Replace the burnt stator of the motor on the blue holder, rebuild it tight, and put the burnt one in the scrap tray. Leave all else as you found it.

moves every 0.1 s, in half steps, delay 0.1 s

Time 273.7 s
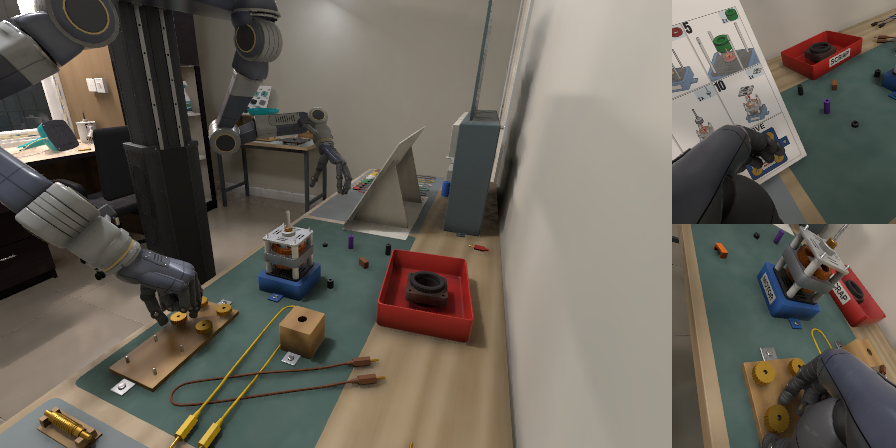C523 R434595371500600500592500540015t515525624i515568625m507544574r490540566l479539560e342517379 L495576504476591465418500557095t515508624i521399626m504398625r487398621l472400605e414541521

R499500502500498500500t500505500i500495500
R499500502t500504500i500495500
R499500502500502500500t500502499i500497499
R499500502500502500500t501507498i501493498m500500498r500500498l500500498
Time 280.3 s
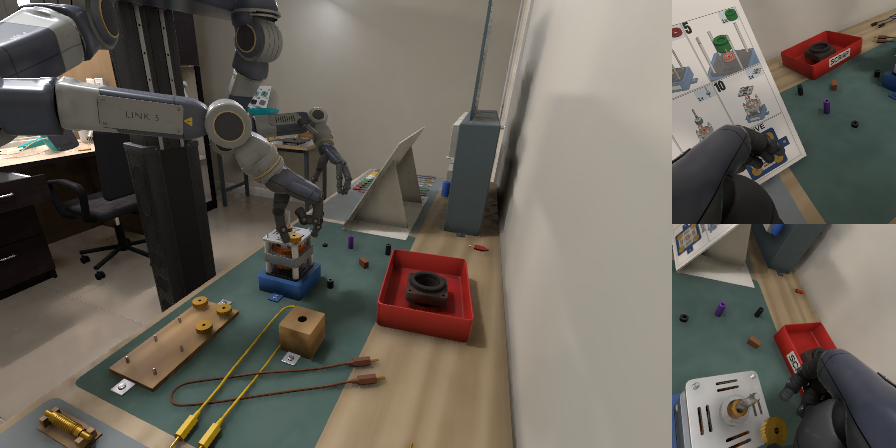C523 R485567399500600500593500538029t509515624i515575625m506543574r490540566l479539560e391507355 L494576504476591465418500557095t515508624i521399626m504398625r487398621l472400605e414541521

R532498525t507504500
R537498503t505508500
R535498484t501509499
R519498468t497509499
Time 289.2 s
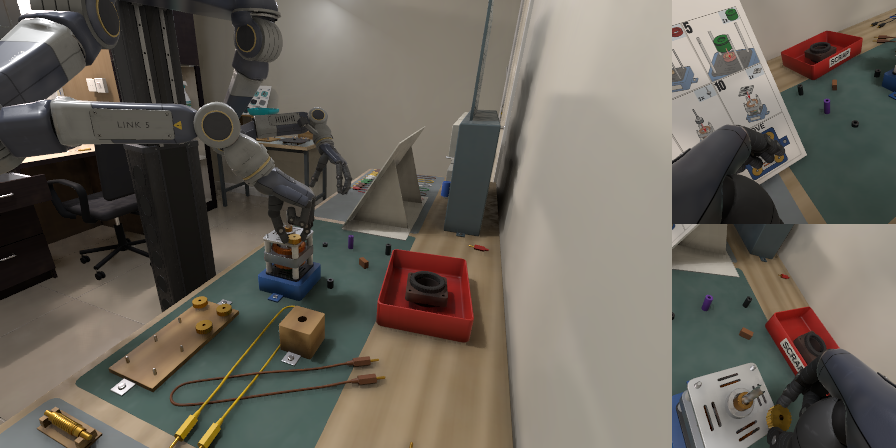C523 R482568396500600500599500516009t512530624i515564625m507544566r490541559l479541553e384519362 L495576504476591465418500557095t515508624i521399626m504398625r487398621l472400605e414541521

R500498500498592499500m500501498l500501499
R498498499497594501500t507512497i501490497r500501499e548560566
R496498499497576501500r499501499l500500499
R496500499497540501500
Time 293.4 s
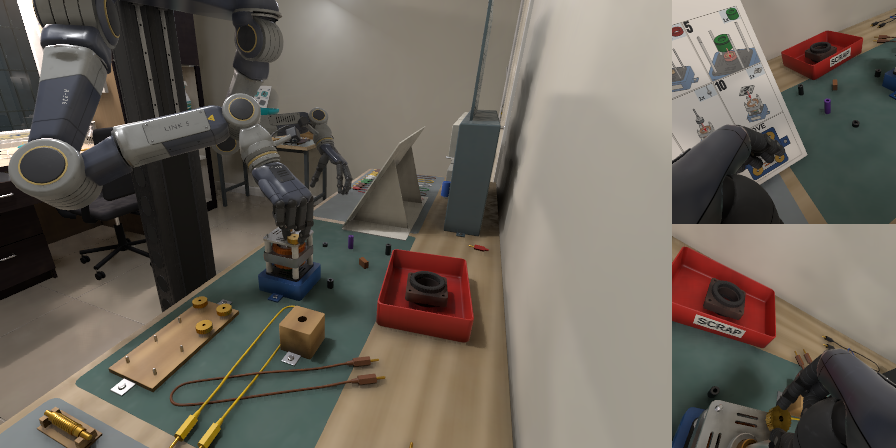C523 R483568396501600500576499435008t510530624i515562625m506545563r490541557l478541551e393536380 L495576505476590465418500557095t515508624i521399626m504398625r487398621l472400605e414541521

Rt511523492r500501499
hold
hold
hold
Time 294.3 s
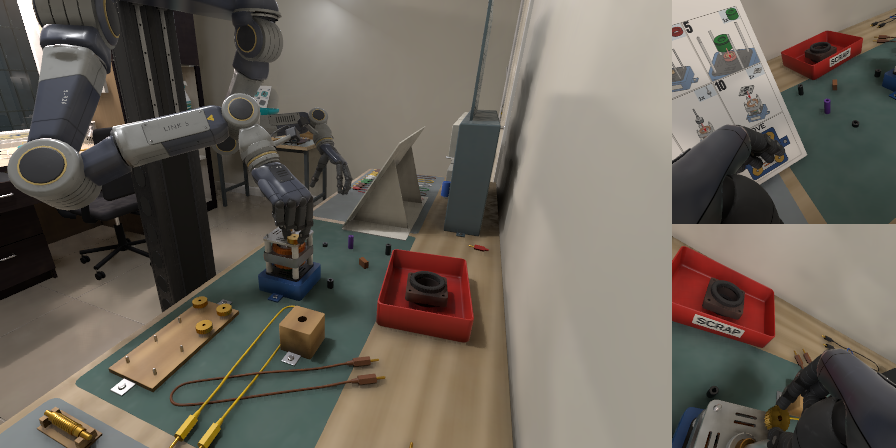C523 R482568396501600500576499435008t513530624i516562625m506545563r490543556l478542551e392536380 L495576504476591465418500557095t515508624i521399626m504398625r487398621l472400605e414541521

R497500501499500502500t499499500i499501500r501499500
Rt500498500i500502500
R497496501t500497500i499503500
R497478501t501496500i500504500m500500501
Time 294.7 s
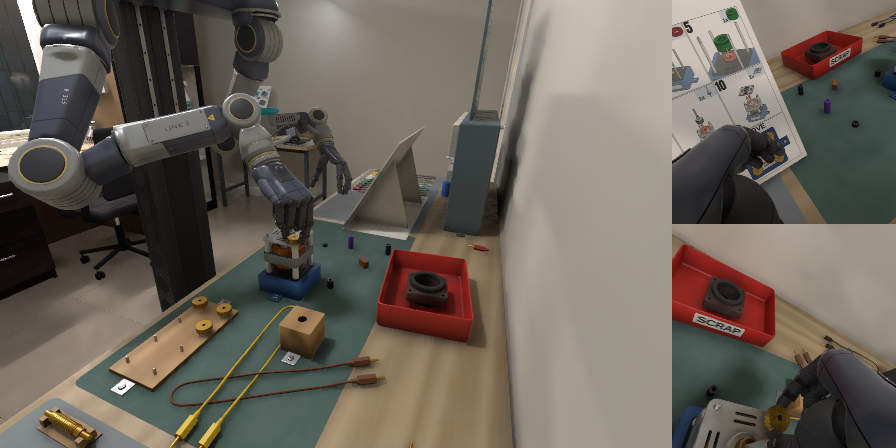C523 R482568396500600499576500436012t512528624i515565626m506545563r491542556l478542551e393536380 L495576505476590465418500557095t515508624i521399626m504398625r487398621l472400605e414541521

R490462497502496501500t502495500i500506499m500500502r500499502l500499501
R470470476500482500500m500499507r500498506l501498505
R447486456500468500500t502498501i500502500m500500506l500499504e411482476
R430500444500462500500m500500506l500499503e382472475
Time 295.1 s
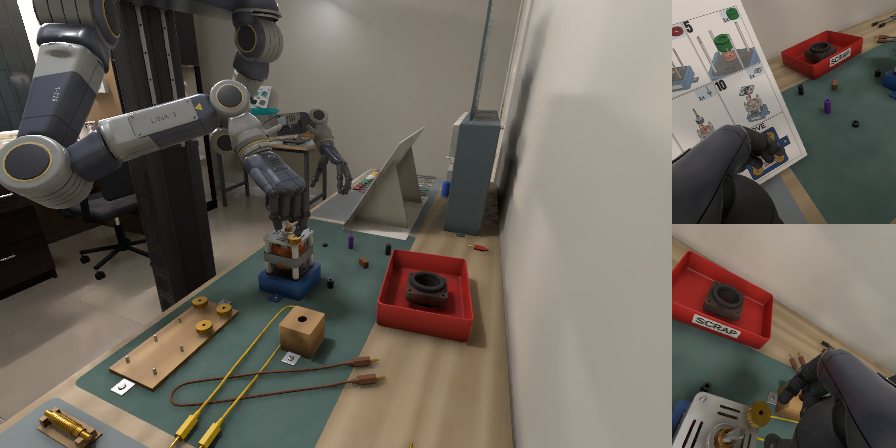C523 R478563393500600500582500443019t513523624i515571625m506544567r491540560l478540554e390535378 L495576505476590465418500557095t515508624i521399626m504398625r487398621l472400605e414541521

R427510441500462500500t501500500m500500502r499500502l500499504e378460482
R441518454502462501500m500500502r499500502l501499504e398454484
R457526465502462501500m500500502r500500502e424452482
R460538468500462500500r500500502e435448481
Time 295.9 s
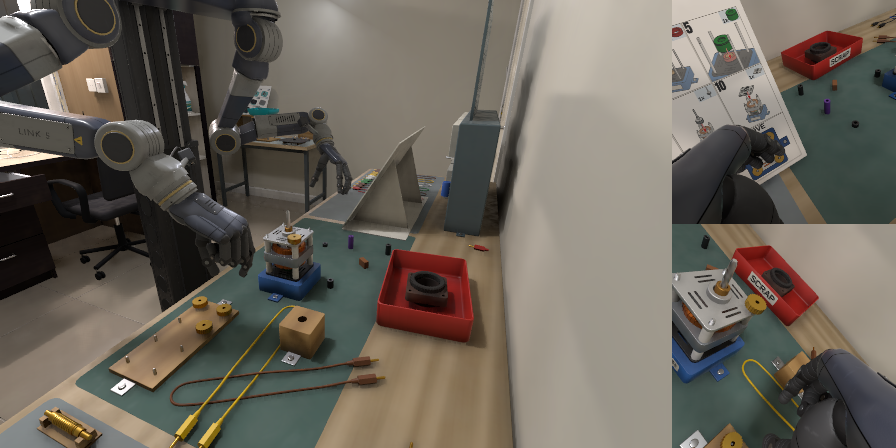C523 R455575373500600500600500498020t515523624i515571626m506544573r490540566l479539559e354514368 L495576504476591465418500557095t515508624i521399626m504398625r487398621l472400605e414541521

R462542469500466500500
R471550474501476498500
R476562482501484498500
R486560491
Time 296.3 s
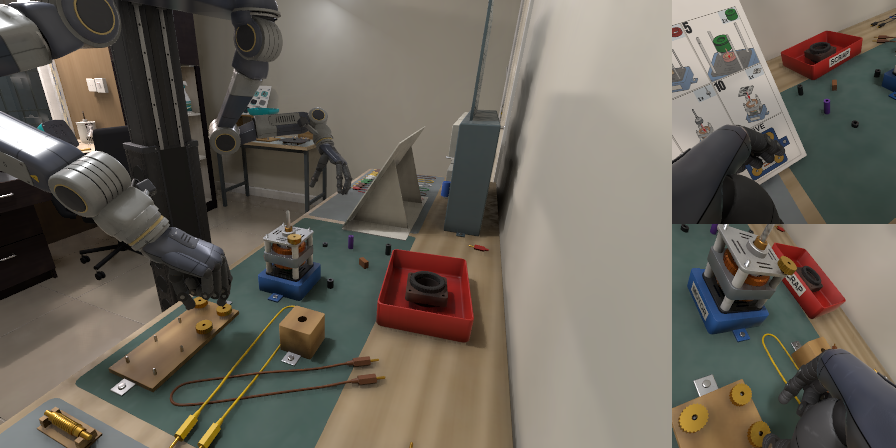C523 R448587366500600500598500519019t515523624i515571626m506544574r490540566l479539559e352505364 L495576504476591465418500557095t515508624i521399626m504398625r487398621l472400605e414541521

R494548498
R499526504
R499508504
hold
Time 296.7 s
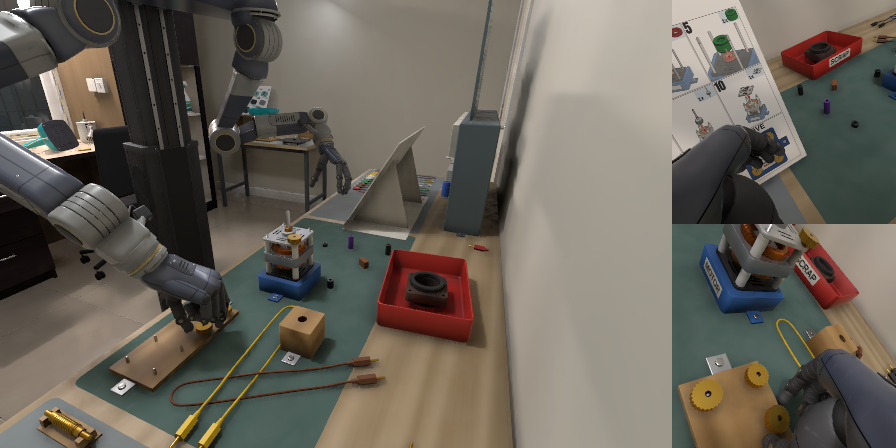C523 R447595365500600500598500522019t515523624i515571626m506544574r490540566l479539559e353511367 L495576504476591465418500557095t515508624i521399626m504398625r487398621l472400605e414541521

hold
Rt501504500i500494500
hold
Rt501504500i500494500
Rt500504500i500494500
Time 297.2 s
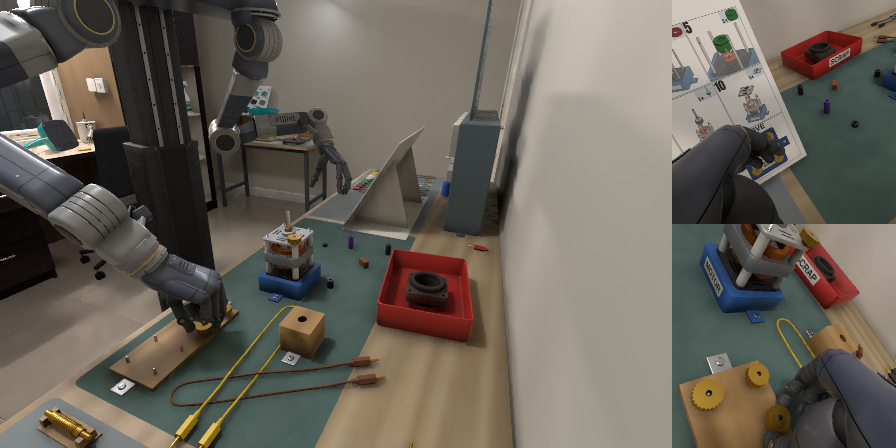C523 R447595365500600500598500521014t515526624i515566626m506544574r490540566l479539559e353511367 L495576504476591465418500557095t515508624i521399626m504398625r487398621l472400605e414541521

R497498501i500494500
Rt500504500i500499499
Rt500504499i501493498m500500499
Rt501509497i502488496m500500497r500501498l500501498
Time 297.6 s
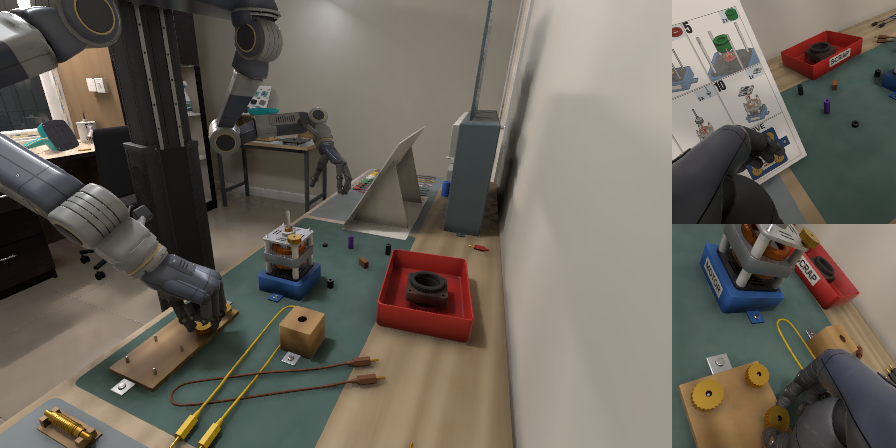C523 R447595365500600500598500522010t515529624i515564626m506544574r490540566l479539559e352511367 L495576504476591465418500557095t515508624i521399626m504398625r487398621l472400605e414541521

Rt501513496i503483495r500500497l501500497
R499494502m500500497r500500497l501500497
R499468502m500500497r500500497l501500498
R499440504m500500497r500500497l500500498e491462482
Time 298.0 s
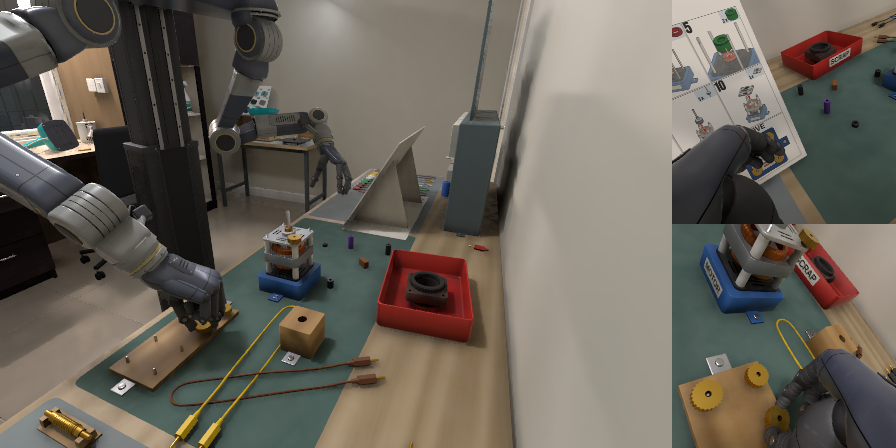C523 R447593365500600500598500521009t515529624i517562626m506544571r490540562l479539556e352510366 L495576504476591465418500557095t515508624i521399626m504398625r487398621l472400605e414541521

R503424511500496500500i501485495m500500497l500500498e492452479
R512422523500492500500t502513496m500500497r500500497l500500498
R520432536500482500500
R525444546500470500500t502514496m500500497r500501497l500501498
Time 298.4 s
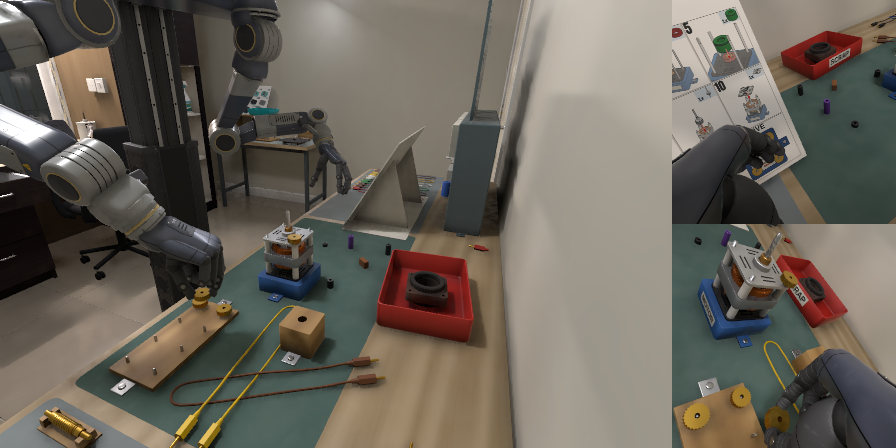C523 R448579368500600500597500526009t515529624i515562625m506544567r490540559l479540554e351502363 L494576504476591465418500557095t515508624i521399626m504398625r487398621l472400605e414541521

R529446553500466500500
R532444559500466500500m500500497l500501498e543476470
R530448558502464501500e547478471
R528452555500464500500m500501498r500501499l500501499e548484476
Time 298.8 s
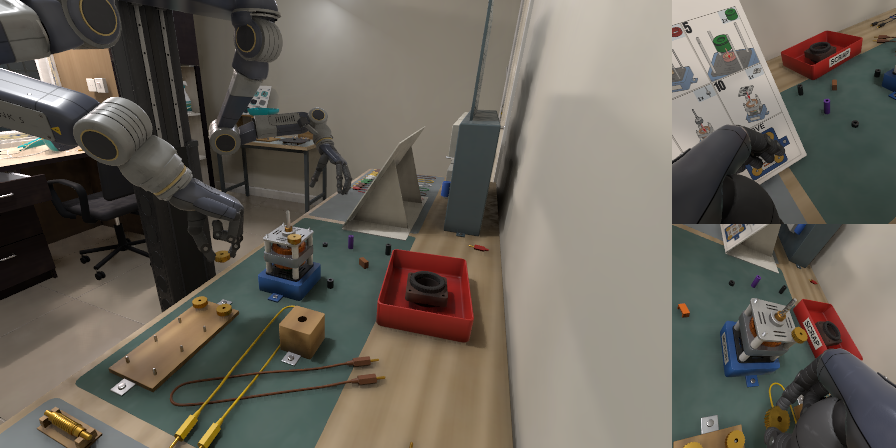C523 R455566381500600500585500553009t515529624i515562625m506544564r490541557l478541551e360496356 L495576504476591465418500557095t515508624i521399626m504398625r487398621l472400605e414541521

R530454558500468500500e554486477
R532456563500468500500e562486478
R536460571500468500500r499502499e574488480
R539466576502468501500e581494484
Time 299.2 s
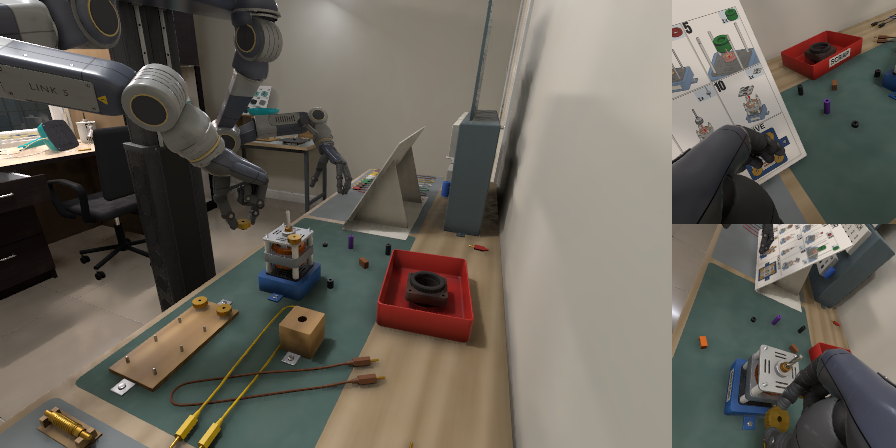C523 R461557393500600499572500570010t515529624i515562625m507545563r490542556l478542551e370493352 L495576504476591465418500557095t515508624i521399626m504398625r487398621l472400605e414541521

R540476578502468501500e589500491
R541486576500466500500e594502497
R538498571501466498500e591506504
R532508563501470498500
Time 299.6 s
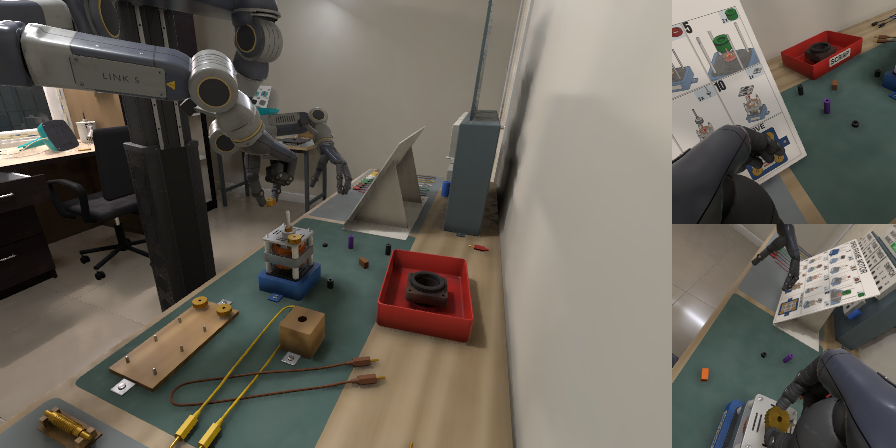C523 R470553409499600500552501586010t515529624i515562625m507545563r490543556l478542551e389493350 L495576504476591465418500557095t515508624i521399626m504398625r487398621l472400605e414541521

R521528540500482500500
R506542519
R500530506
hold
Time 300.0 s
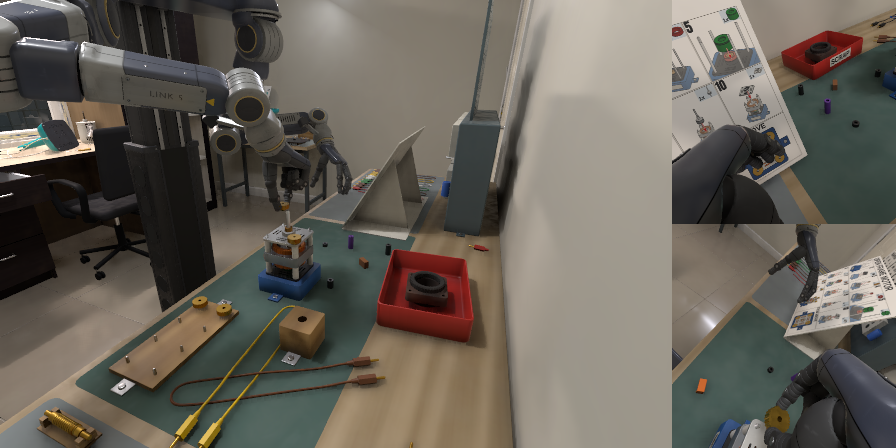C523 R474560417499600500542501591010t515529624i515562625m507545563r490543556l478542551e401497353 L495576505476591465418500557095t515508624i521399626m504398625r487398621l472400605e414541521

hold
hold
R497516501
R497530501
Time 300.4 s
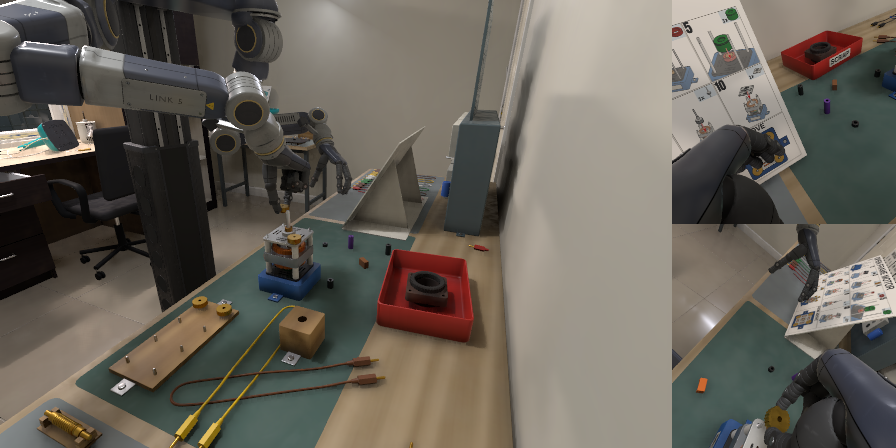C523 R474560417500600500542500591010t515529624i515562625m507545563r490543556l478542551e401497353 L495576504476591465418500557095t515508624i521399626m504398625r487398621l472400605e414541521

R497530501e501512504
R497520501e501506503
R499514502e499506502
R499512502500506500500e497506501
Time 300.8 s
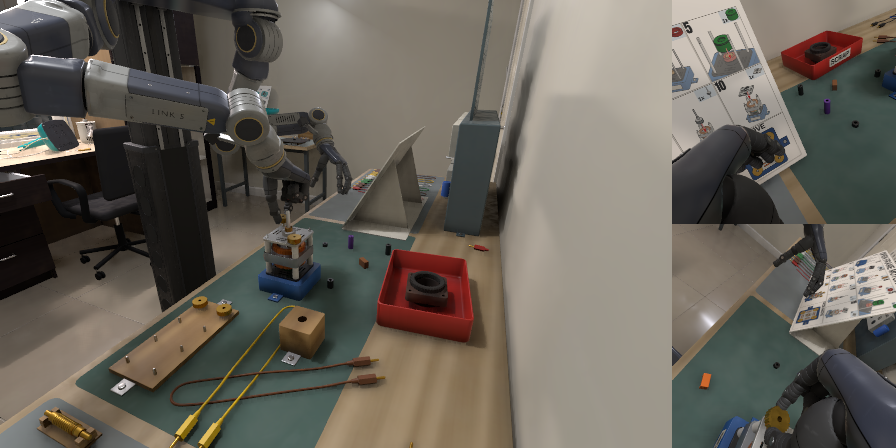C523 R474566417500600500542500591010t515529624i515562625m507545563r490543556l478542551e401500354 L495576504476591465418500557095t515508624i521399626m504398625r487398621l472400605e414541521

R498506499498532499500e482498496
R498500499498558499500
R497500501500570500500e463510498
R497500501500574500500e456546513
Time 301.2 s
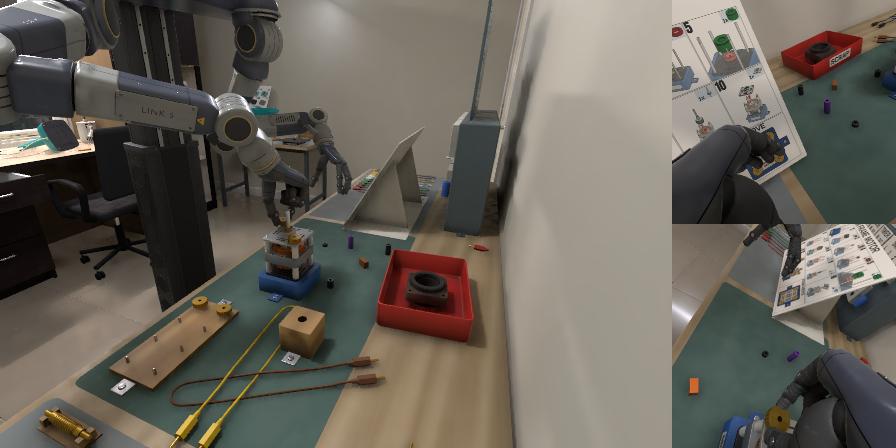C523 R474567417499600499566501575010t515529624i515562625m507545563r490543556l478542551e398500353 L495576505476591465418500557095t515508624i521399626m504398625r487398621l472400605e414541521

R497500501501574498500
R497500501501570498500
R498498499500546500500
hold
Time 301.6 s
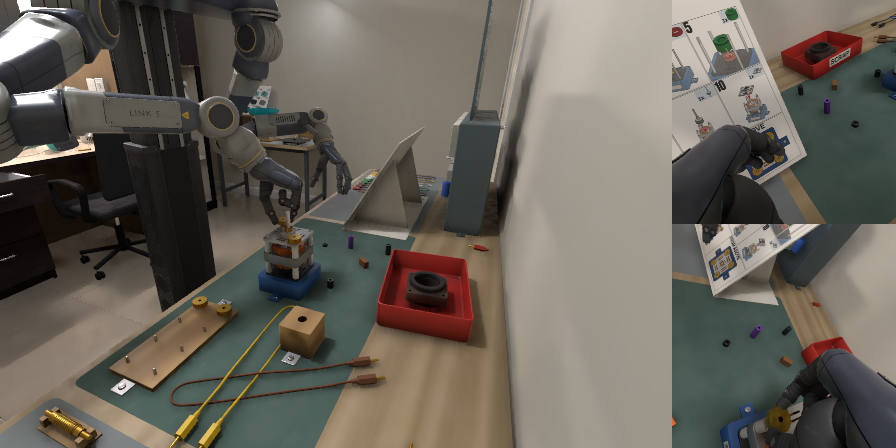C523 R474567417500600501595500533010t514529624i515562625m507545563r490543556l478542551e389513358 L495576504476591465418500557095t515508624i521399626m504398625r487398621l472400605e414541521

R497500501
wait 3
Rt503511498i502490497
R499500502t501504499i501496499
R508498502t500499500i500501500
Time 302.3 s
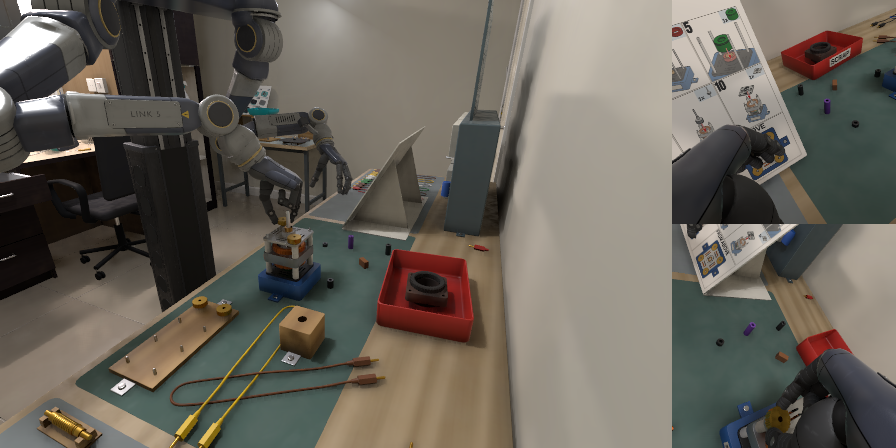C523 R474567417500600500596500530010t514529624i515562625m507545563r490543556l478542551e388515360 L495576504476591465418500557095t515508624i521399626m504398625r487398621l472400605e414541521

R518498508t500498500i499502500
R519498521t500498500i499504500
R517498531t501500499i500505500
R526500531t503499499i500511500m500498504r500498504l500499504
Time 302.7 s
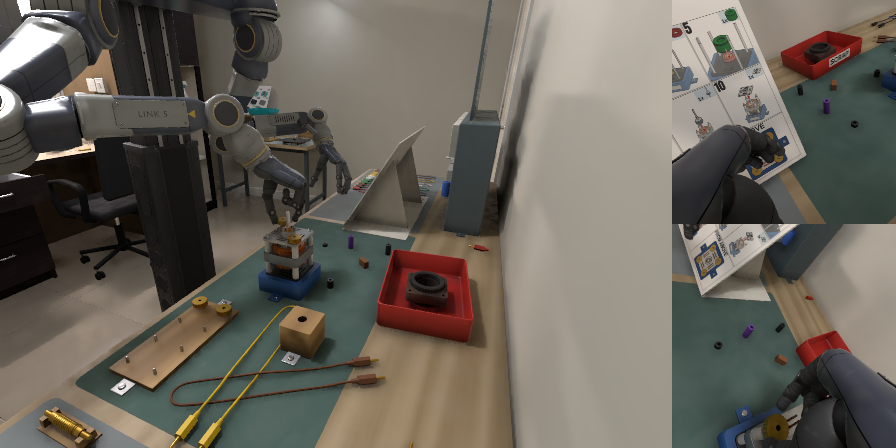C523 R476567418499600500596501530021t512519625i515564626m507545563r490543556l478542551e392516360 L494576504476591465418500557095t515508624i521399626m504398625r487398621l472400605e414541521

R536500520i500509500m500499504l500499503
R537498497t501503499m500499508r500498507l501498506
R530498478t499504500m500499507r500500504l501499503
R514500464t497503500m500500506r500500504l500500503
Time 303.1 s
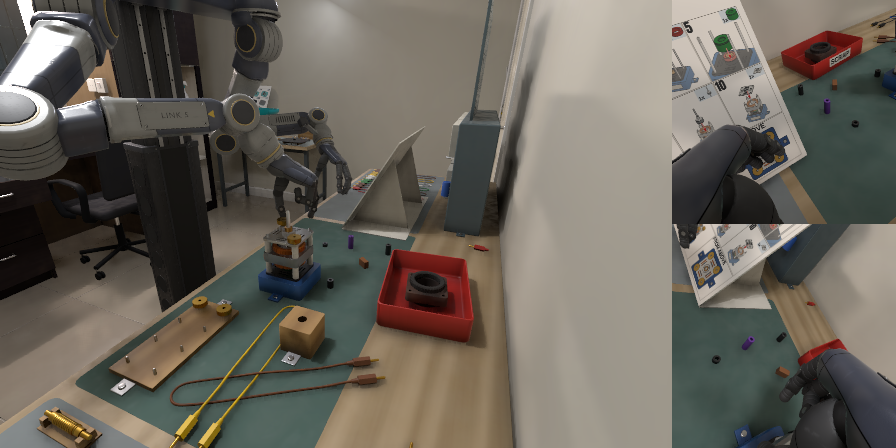C523 R483567423499600501595501530028t519516624i515574625m507544568r490541560l478540555e399518362 L495576505476590465418500557095t515508624i521399626m504398625r487398621l472400605e414541521

R497500457t492503500l500500502
R478500465t491498500m500500502r500500502
R462502481t492493501e461492490
R459500504t495489501r500499501l501500501
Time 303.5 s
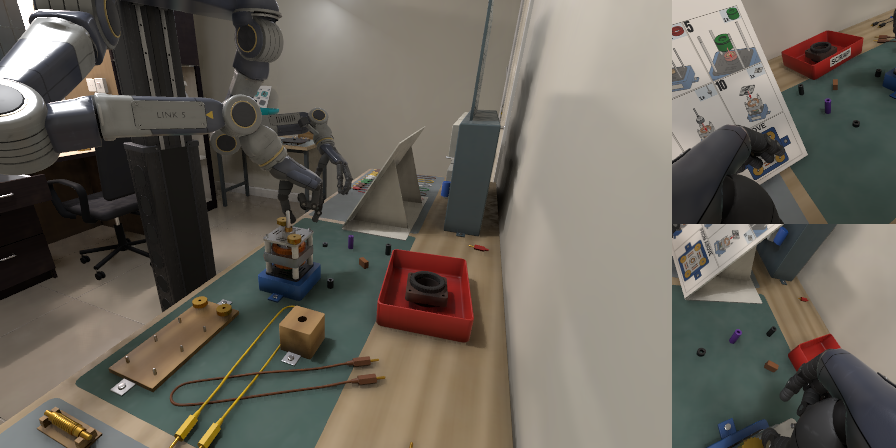C523 R484567416500600500596500529017t516527623i515574625m507544574r490541564l478539558e396516361 L495576505476590465418500557095t515508624i521399626m504398625r487398621l472400605e414541521

R465500522t500488501r500499501
R482500536t503491501
R502500539t504496501
R520500530t504499501
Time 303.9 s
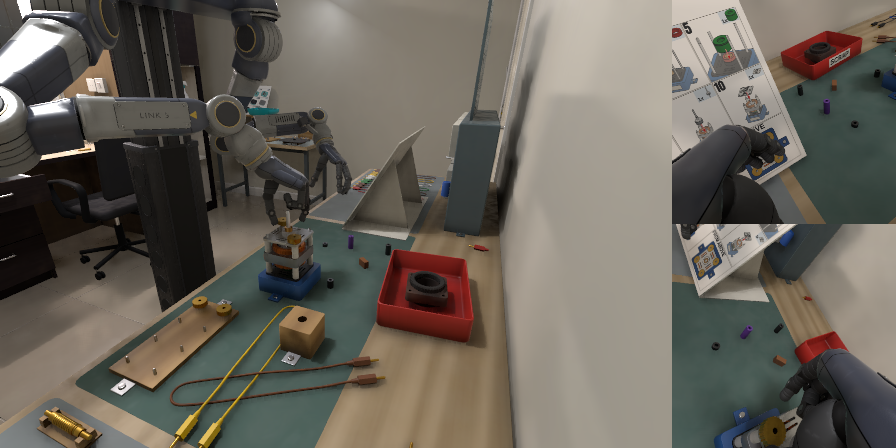C523 R477567419500600500596500530030t511514624i515574625m507543574r490540566l479539559e392517361 L494576504476591465418500557095t515508624i521399626m504398625r487398621l472400605e414541521

R532498512t504502500
R533500494t502504500
R528498478t500508499
R514498464t496509499
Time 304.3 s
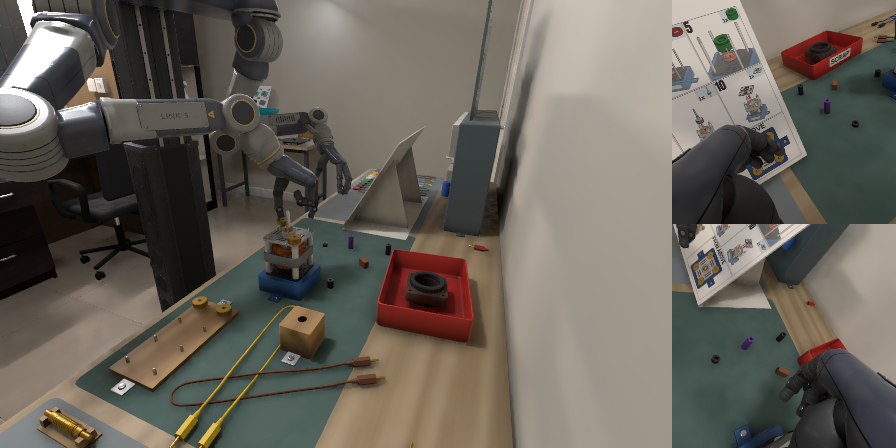C523 R483567422499600501596501530034t519510625i515574625m507543574r490540566l479539559e398518363 L495576505476591465418500557095t515508624i521399626m504398625r487398621l472400605e414541521

R499500458t491509499
R481500460t486505500e467484485
R467500471t486496501e463486486
R459502495t488489501e468498496
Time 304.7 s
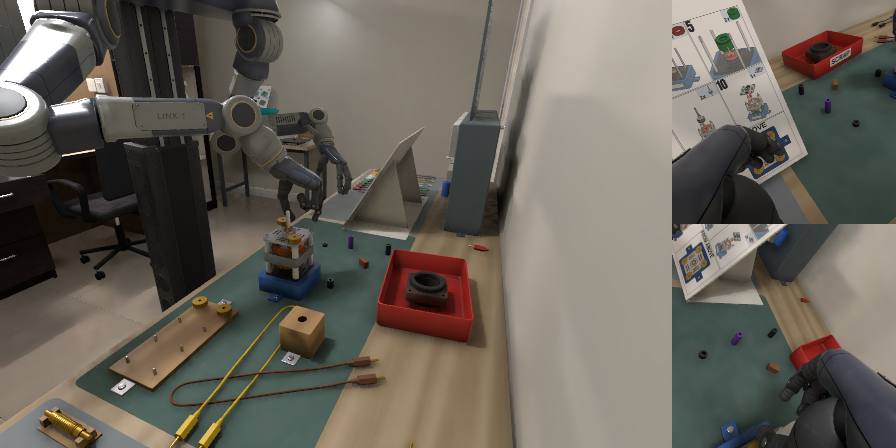C523 R484567417500600501596500529015t521529622i515574625m507543574r490540566l479539559e395516361 L495576505476590465418500557095t515508624i521399626m504398625r487398621l472400605e414541521

R461500517t492483502e478508503
R476500534t498484502e499514508
R495500542t504488502e520516511
R516500535t508494501e534512511
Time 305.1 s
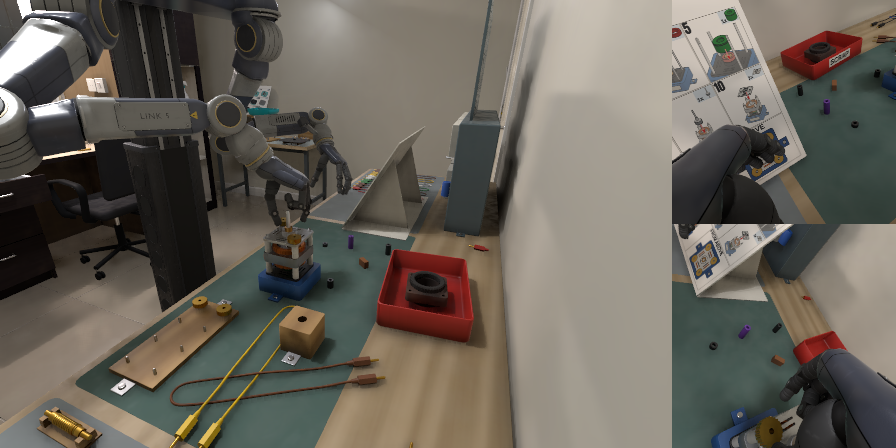C523 R477567418500600500596500529028t504516623i515574625m507543574r490540566l479539559e391517361 L494576504476591465418500557095t515508624i521399626m504398625r487398621l472400605e414541521

R532500517t507500500e537504508
R535500497t506505500
R530498478t502510500
R515500465t498512500
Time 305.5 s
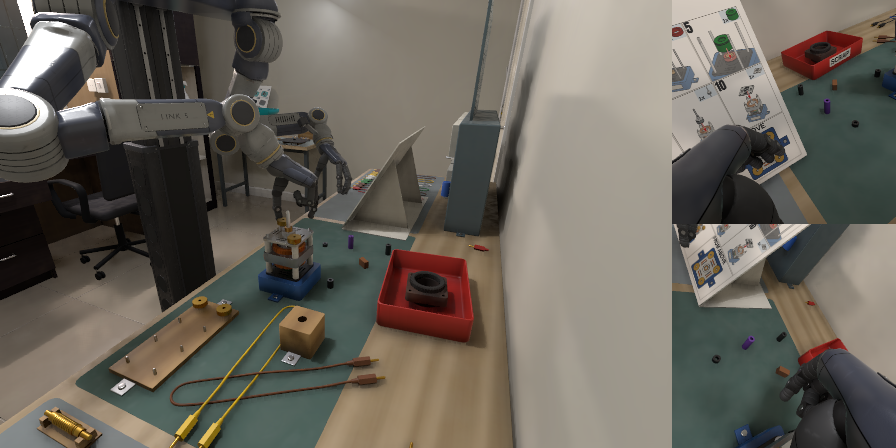C523 R482567423499600501596501530039t518505624i515574625m507543574r490540566l479539559e398519363 L495576505476591465418500557095t515508624i521399626m504398625r487398621l472400605e414541521

R500500456t492513500
R482502458t487512500
R471502467t483508500
R468502481t480503500
